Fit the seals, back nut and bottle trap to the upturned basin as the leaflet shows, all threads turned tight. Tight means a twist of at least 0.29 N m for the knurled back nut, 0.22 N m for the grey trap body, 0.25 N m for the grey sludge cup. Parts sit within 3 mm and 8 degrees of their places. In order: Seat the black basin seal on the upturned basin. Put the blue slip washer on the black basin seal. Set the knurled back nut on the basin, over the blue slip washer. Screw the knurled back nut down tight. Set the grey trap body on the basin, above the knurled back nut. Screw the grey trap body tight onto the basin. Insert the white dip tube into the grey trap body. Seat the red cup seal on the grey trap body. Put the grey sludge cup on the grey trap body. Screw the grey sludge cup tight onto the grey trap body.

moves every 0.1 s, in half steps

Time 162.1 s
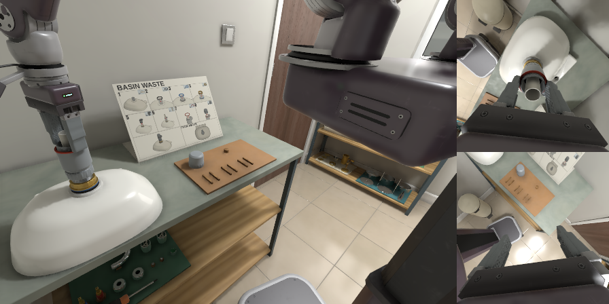C529 R582509423458590511493484598094e617401379 L417557352500600500410500543052e464449343

L502466500
L502444500
L506438502
L521444517
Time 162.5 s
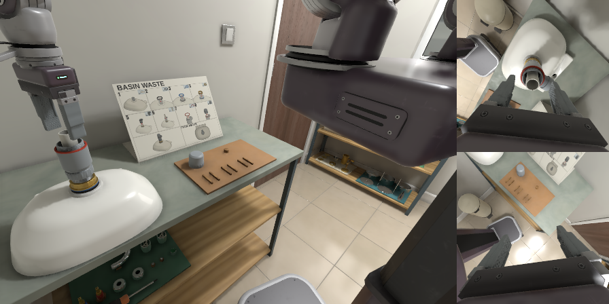C529 R582509423458590511493484598094e617401378 L417547352500600500410500543070e467442343

L536458536
L551488557
L562516571
L564532572
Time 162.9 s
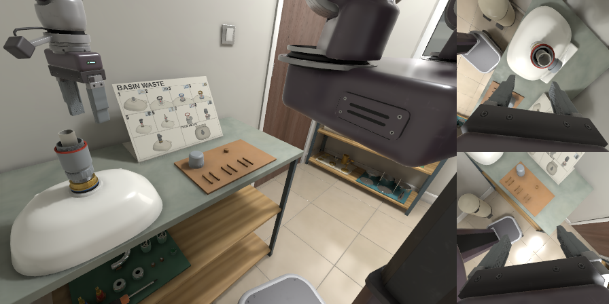C529 R582509423458590511493484598094e617401378 L427544363500600500410500543070e473436349

L564536568500496500500
L555534559502478500500
L547532549502458500500
L543530544502450500500
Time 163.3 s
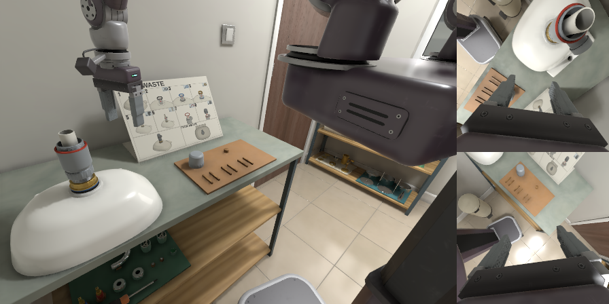C529 R582509424458590511493484598094e617401378 L438552376499600499404500527070e476439358

L540530542502448500500
L540530542502448498500
L540532542502448498500
L538532540502448500500
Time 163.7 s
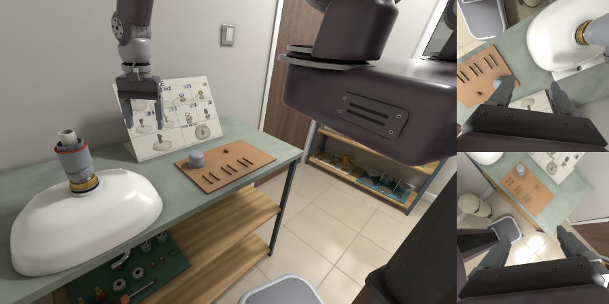C529 R582509423458590511493484598094e617401378 L447559385500600499401500489070e478443366

L538532540502448500500
L536530540502448500500
L538532538502448500500
L538534538502448500500
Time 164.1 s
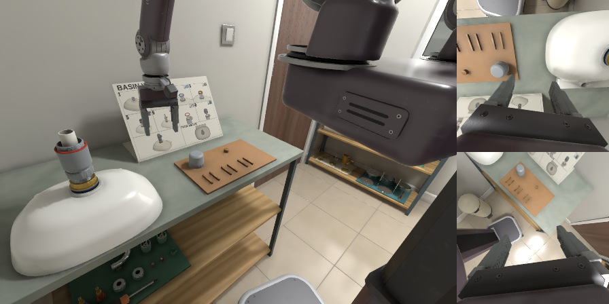C529 R582509424458590511493484598094e617401378 L455567394500600500413500451070e481448373

L536534538500448500500
L534534538500450500500
L536534538502448500500
L536534538502448500500
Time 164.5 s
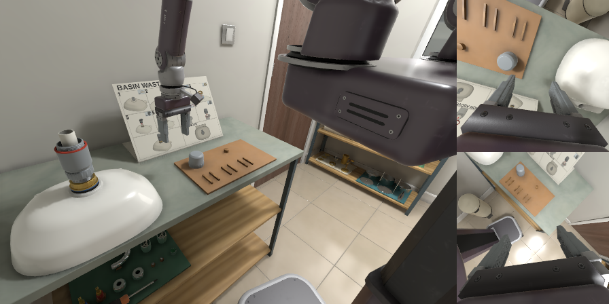C529 R582509424458590511493484598094e617401378 L462575403500600499438499421070e484455381

L536536536502448500500
L534538536502450500500
L534538536502450500500
L534540534502450500500
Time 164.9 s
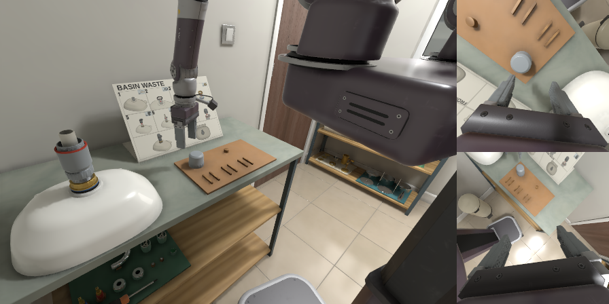C529 R582509424458590511493484598094e617401378 L470584411500600499473499404070e488463388

L530538530502452500500
L523530523502460500500
L517522517502472500500
L511512509502484500500
